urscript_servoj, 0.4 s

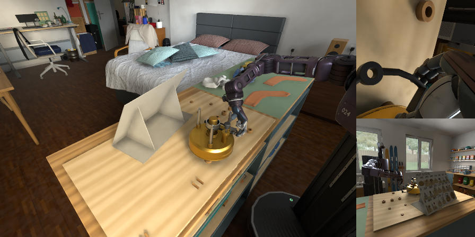R joints 76 57 -90 100 113 -63 -153, 464 -145 62, 50 53 -69, -86 23 -44, 46, tips 13 10 105, 20 68 105, 5 69 105, -8 34 55, -18 33 50. Torso joints 684. Base. Camera 722 469 573, -1 -82 -58, -100 2 -1
servoj([1.3250, 0.9978, -1.5753, 1.7504, 1.9800, -1.1082, -2.6771])
rq_move(110)
set_thumb([0.013, 0.010, 0.105])
set_index([0.020, 0.068, 0.105])
set_middle([0.005, 0.069, 0.105])
set_ring([-0.008, 0.034, 0.055])
set_little([-0.018, 0.033, 0.050])
set_torso([0.684])
set_base([0.000, 0.000, 0.0000])

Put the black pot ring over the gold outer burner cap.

servoj([1.4208, 0.9230, -1.6269, 1.7268, 1.9407, -1.2517, -2.4801])
rq_move(96)
set_thumb([0.011, 0.005, 0.104])
set_middle([0.005, 0.068, 0.105])
set_ring([-0.008, 0.033, 0.055])
set_little([-0.017, 0.033, 0.050])
set_base([0.000, 0.000, 0.0002])
